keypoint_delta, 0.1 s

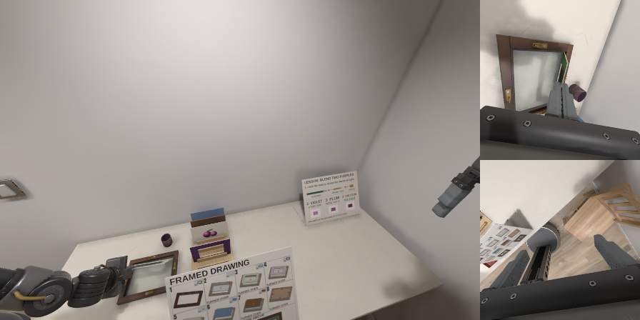R 467 258 207, 0 100 0, 97 0 -25, 110. L -440 711 310, -9 82 57, -14 -57 81, 0. Base. Head 14 32. Camera 822, 0 53 85, 100 0 0

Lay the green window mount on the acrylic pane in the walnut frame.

R500500500 L508501508485485519497515478 B500500500
